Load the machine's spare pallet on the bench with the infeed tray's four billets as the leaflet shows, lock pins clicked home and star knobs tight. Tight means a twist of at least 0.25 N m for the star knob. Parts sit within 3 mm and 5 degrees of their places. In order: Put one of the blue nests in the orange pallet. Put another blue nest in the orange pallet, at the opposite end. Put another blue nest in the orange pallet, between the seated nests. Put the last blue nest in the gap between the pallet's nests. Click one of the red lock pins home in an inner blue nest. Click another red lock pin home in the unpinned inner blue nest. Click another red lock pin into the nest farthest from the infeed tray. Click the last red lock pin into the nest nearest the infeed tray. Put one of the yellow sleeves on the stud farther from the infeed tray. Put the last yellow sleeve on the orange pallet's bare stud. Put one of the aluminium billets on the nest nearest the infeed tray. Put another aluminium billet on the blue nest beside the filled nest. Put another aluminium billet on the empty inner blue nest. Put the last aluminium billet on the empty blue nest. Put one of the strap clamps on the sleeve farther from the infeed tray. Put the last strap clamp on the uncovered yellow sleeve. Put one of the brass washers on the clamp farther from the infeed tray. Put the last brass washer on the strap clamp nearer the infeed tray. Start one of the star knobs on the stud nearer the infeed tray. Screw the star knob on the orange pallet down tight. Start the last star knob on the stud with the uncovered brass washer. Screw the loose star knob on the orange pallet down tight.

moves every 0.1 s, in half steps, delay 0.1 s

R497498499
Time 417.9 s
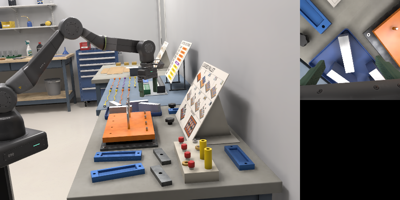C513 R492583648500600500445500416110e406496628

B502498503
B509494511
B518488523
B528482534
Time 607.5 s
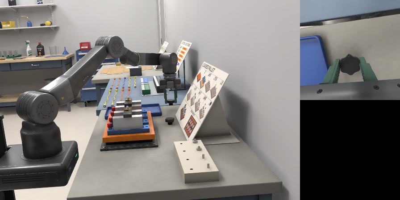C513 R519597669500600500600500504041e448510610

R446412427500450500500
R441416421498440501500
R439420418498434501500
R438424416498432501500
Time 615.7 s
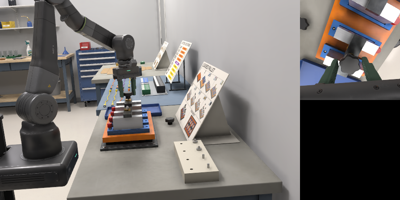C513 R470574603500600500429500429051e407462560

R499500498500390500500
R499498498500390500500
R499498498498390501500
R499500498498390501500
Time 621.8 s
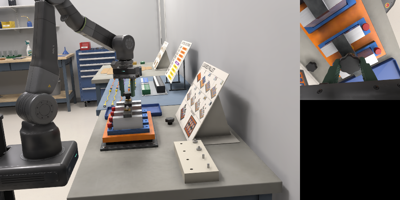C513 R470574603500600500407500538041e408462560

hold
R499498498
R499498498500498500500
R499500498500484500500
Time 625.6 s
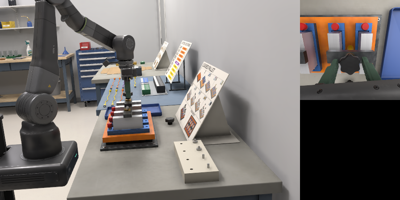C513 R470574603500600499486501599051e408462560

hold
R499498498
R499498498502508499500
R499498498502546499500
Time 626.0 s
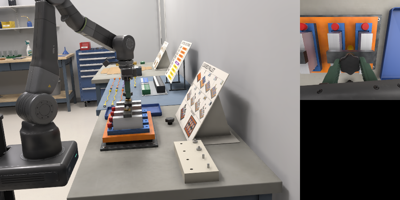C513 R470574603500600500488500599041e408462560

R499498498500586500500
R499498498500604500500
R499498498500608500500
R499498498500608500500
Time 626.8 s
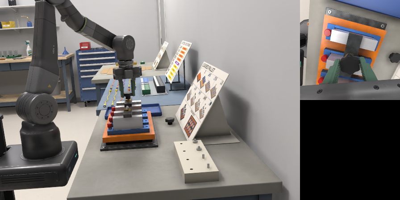C513 R470574603500600500598500518041e408462560

R499498498500608500500
R499498498500608500500
R499498498499608498500
R499498498499610498500
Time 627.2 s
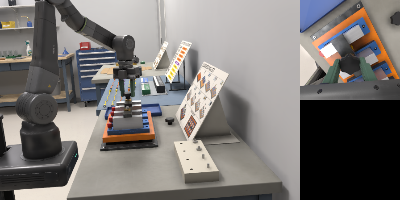C513 R469574603500600500582500442041e408462560

R499498498499610498500
R501498497499608498500
R501496497499608498500
R501496497499610498500
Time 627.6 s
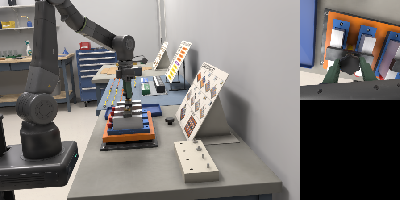C513 R469574603500600500515500401041e408462560

R501496497499610498500
R501496497499608498500
R501496497499608498500
R501496497500610500500
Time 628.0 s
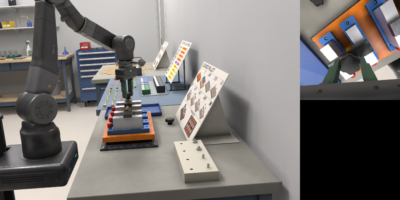C513 R469575603500600500439500421041e408462560

R501496497500610500500
R501496497500608500500
R501496497500608500500
R499496498500610500500
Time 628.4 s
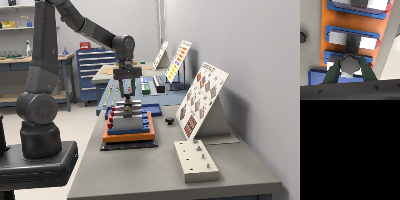C513 R470575603500600500401500489041e408462560

R499496498500602500500
R499496498500564500500
R501496497500524500500
hold
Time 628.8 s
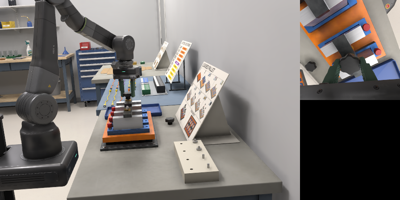C513 R470575603500600500407500538041e408462560

hold
R499496498500500500515
R499496498500500500510
hold
hold
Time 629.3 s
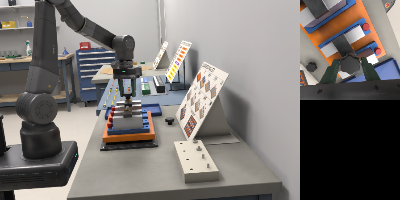C513 R470574603500600500407500538056e408462560

hold
hold
hold
hold
R499500498500496500500
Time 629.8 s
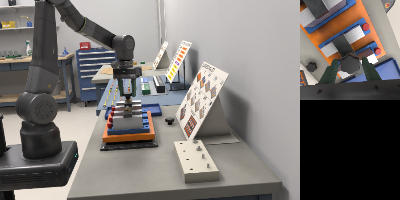C513 R470574603500600500407500538051e408462560

R499500498500484500500
R499500498500466500500
R501500497500434500500
R501500497500406500500
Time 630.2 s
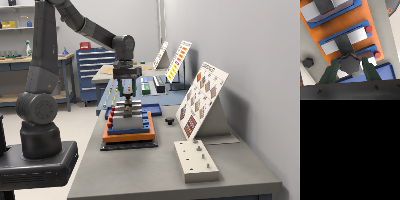C513 R470574603500600500401500511051e408462560

R499500498500394500500
R499500498500390500500
R499498498500390500500
R499498498500390500500
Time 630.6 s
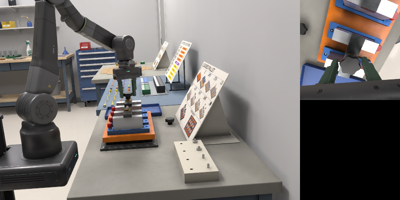C513 R470575603500600500423500437051e408462560

R499498498500390500500
R499500498500390500500
R499500498500390500500
R499498498498390501500
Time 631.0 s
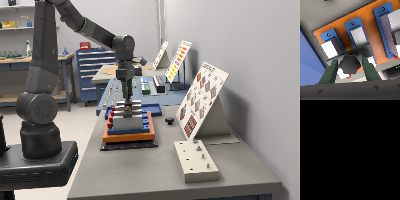C513 R470575603500600500493500400051e408462560

R499498498498390501500
R499500498500390500500
R499500498500390500500
R499498498500390500500
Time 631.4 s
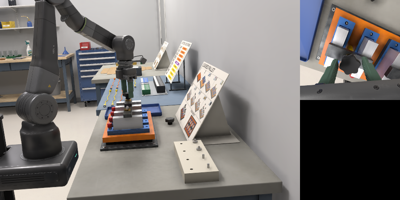C513 R470575603500600500568500426051e408462560

R499498498500390500500
R499498498500390500500
R499500498500390500500
R499500498500390500500
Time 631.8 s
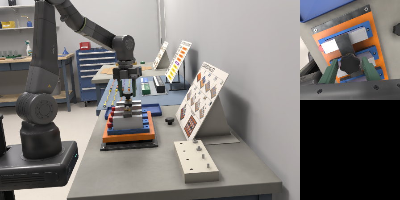C513 R469574603500600500600500499051e408462560

R501500497500390500500
R501498497500390500500
R499498498500390500500
R499498498500390500500
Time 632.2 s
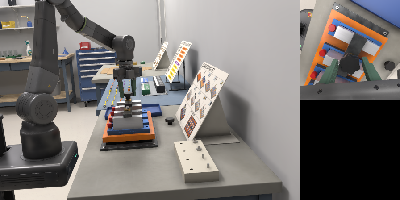C513 R470574603500600500569500572051e408462560

R499500498500390500500
R500500500500394500500
R500500500500412500500
R499498498500436500500
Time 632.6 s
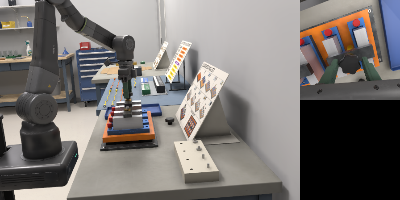C513 R470575603500600500502500600051e408462560

R499498498500466500500
R499498498500488500500
hold
R499500498502500499479
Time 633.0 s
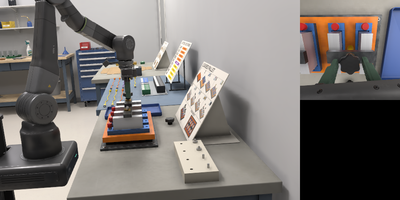C513 R470574603500600499486501599051e408462560

hold
hold
hold
R499498498500508500500
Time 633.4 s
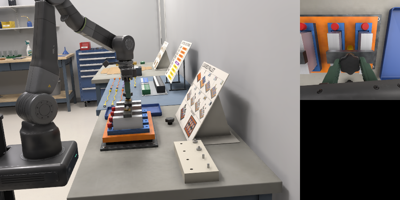C513 R470575603500600500486500599041e408462560

R499498498500546500500
R499498498500586500500
R499498498500604500500
R499498498500608500500
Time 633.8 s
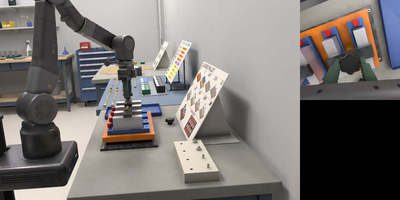C513 R470575603500600500537500593041e408462560

R499498498500610500500
R499498498500610500500
R499498498500608500500
R499498498500608500500
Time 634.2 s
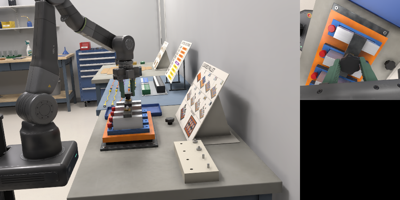C513 R470575603500600500593500538041e408462560

R499498498500608500500
R499498498500610500500
R499498498500610500500
R499498498500608500500
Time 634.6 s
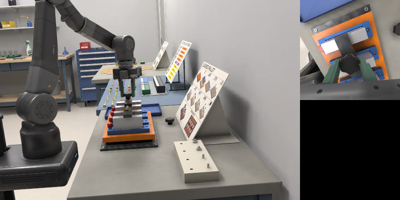C513 R470575603500600500591500459041e408462560

R499498498500608500500
R499498498500610500500
R499498498500610500500
R499498498500608500500
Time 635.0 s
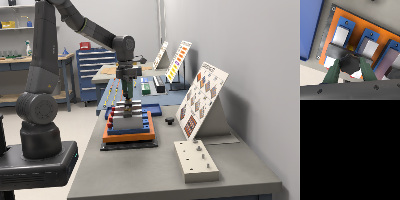C513 R470575603500600500534500406041e408462560

R501498497500608500500
R501498497499610498500
R501496497499610498500
R499496498499608498500
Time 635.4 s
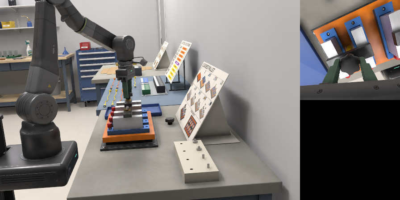C513 R470575603500600500455500411041e408462560

R499496498500608500500
R499496498500610500500
R501496497500610500500
R501496497500608500500
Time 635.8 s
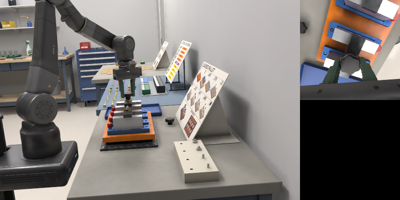C513 R470575603500600500405500470041e408462560

R501496497500608500500
R499496498500602500500
R499496498500564500500
R499496498500524500500
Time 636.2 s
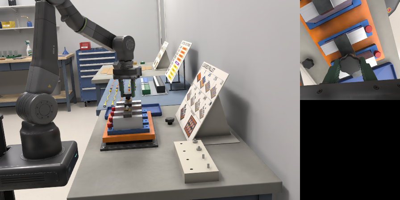C513 R470575603500600500407500536041e408462560

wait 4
R499494498
hold
hold
R498492497500500500514
R498492497500500500510
hold
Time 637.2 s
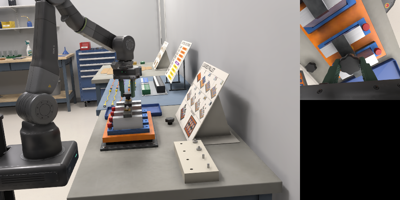C513 R470575603500600500407500538042e408462560

hold
R499500498
hold
R499502498500492500500
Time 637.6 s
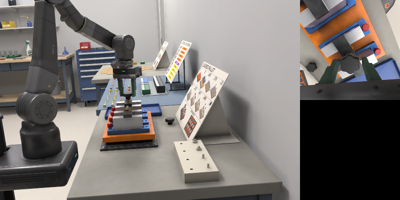C513 R469574603500600500407500538051e408462560

R499500498500476500500
R499500498500450500500
R499500498500418500500
R499500498500398500500
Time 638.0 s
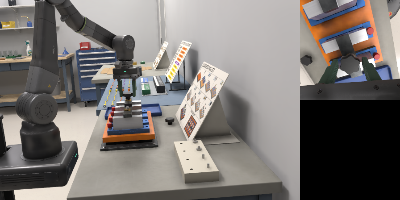C513 R469574603500600500400500502051e408462560

R499500498500392500500
R499500498500390500500
R499498498500390500500
R499498498500390500500
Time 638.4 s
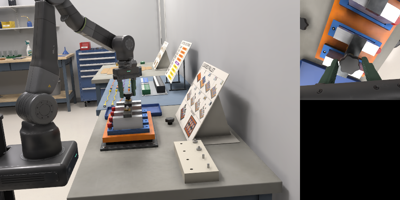C513 R469574603500600500429500429051e408462560

R499498498500390500500
R499500498500390500500
R499500498500390500500
R499500498500390500500
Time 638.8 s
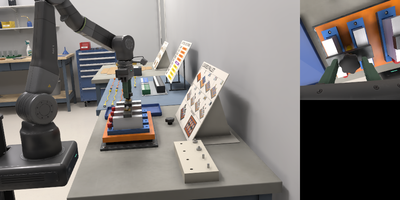C513 R469574603500600500503500400051e408462560

R499498498498390501500
R501498497498390501500
R499498498500390500500
R499500498500390500500
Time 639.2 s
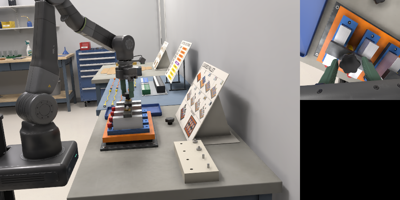C513 R469574603500600500575500434051e408462560

R499500498500390500500
R500500500500390500500
R499498498500390500500
R499498498500390500500
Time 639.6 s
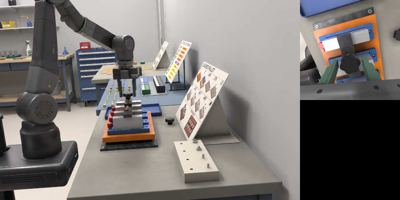C513 R469574603500600500600500509051e408462560

R499498498500390500500
R499500498500390500500
R499500498500390500500
R501498497500390500500
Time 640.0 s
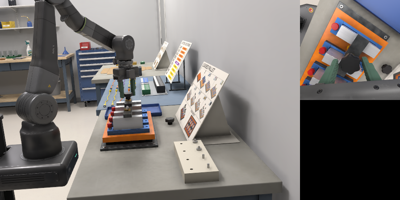C513 R469575603500600500562500579051e408462560

R501498497500390500500
R499498498500402500500
R499500498500424500500
R499500498500452500500
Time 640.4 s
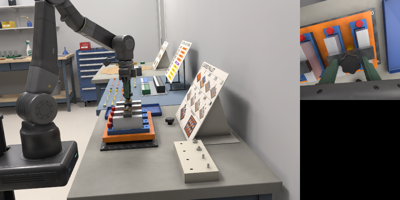C513 R469574603500600500496500600051e408462560

R499500498500478500500
hold
hold
R499498498500500500479
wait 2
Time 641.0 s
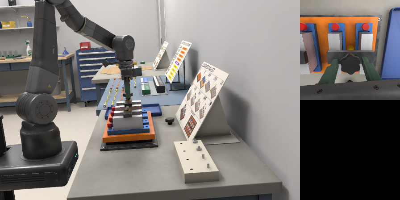C513 R469574603500600500486500599051e408462560

hold
hold
hold
R501500497500524500500
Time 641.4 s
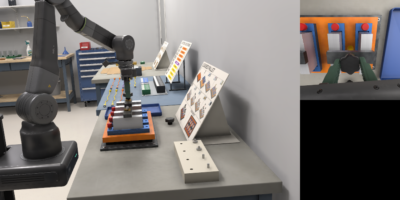C513 R469574603500600500486500599041e408462560

R501500497500566500500
R501500497500596500500
R501500497500606500500
R501498497500608500500
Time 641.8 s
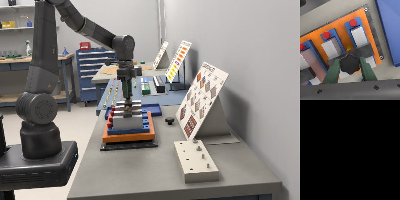C513 R469574603500600500544500590041e408462560

R501498497500608500500
R501498497500608500500
R500498496499608498500
R500498496499608498500
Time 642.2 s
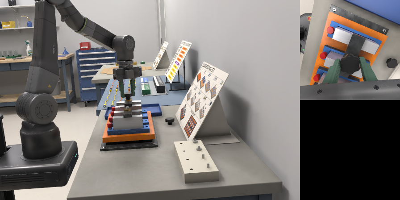C513 R469574603500600500595500532041e408462560

R500498496500608500500
R500498496500608500500
R500498496499608498500
R498498497499610498500
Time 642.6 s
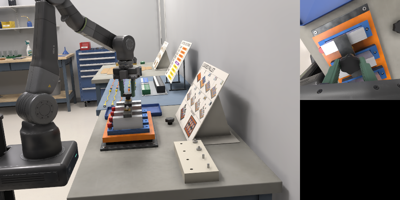C513 R470575603500600500589500455041e408462560

R498498497499610498500
R498498497499608498500
R498498497499608498500
R498498497499608498500
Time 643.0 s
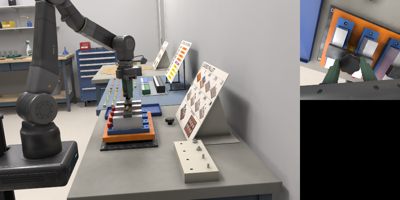C513 R470575603500600500530500405041e408462560

R498498497500608500500
R498498497500608500500
R498498497500606500500
R496498498500606500500
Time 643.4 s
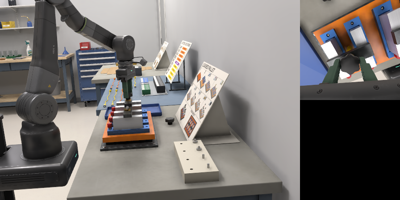C513 R470575603500600500453500412041e408462560

R496498498500608500500
R497498499500602500500
R497498499500594500500
R499498498500582500500
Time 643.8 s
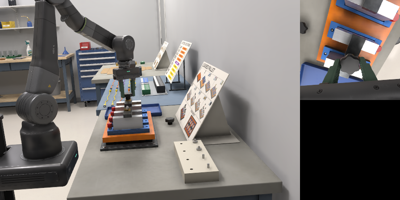C513 R470575603500600500406500466041e408462560

R499498498500572500500
R499496498500562500500
R499498498500552500500
R499498498500542500500
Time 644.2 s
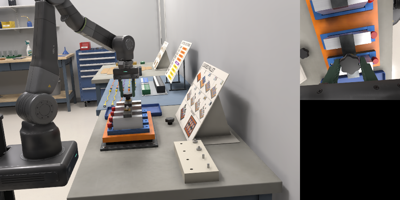C513 R470575603500600500401500511041e408462560

R499498498500534500500
R499498498500522500500
hold
hold
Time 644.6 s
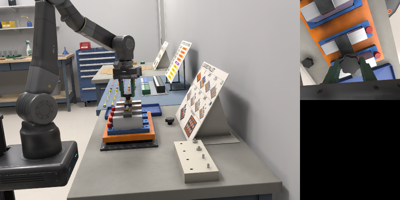C513 R469575603500600500403500526040e408462560

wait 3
R499500498
hold
R499500498500504500500
hold
hold
R499500498500504500518
hold
hold
